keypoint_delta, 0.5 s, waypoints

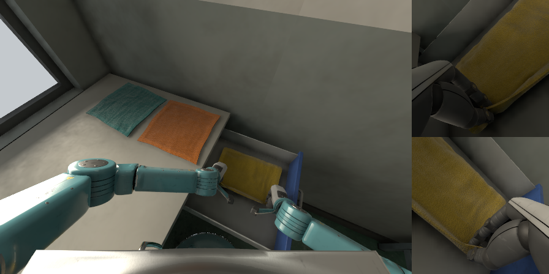R 245 652 147, -2 100 -7, 41 7 91, 1, tips 13 35 124, 20 51 125, 5 52 125. L 51 652 236, -3 100 -6, -41 -7 -91, 0, tips 14 -37 126, 21 -51 126, 3 -50 126. Base. Head 0 55. Camera 1305, 0 82 57, 100 0 0

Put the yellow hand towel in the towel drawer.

R501502498484498472510502529t502481500i501525500m499522500 L499503499486497471512502526t501521499i500478500m501476501 B500500500 E501499
